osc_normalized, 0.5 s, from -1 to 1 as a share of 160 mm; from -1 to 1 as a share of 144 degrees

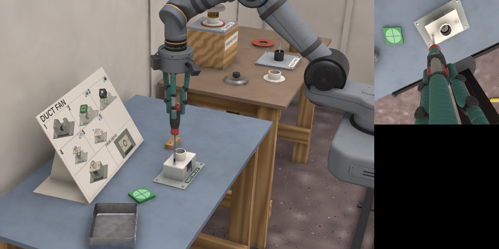R 638 2 1065, 0 0 -100, 26 -96 0, 31. Base. Camera 2 1384 1792, 35 -82 -45, -91 -40 2

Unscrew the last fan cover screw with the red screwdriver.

[0.022, 0.003, -0.005, 0.000, -0.001, -0.432, 1.00, 0.000, 0.000, 0.000]
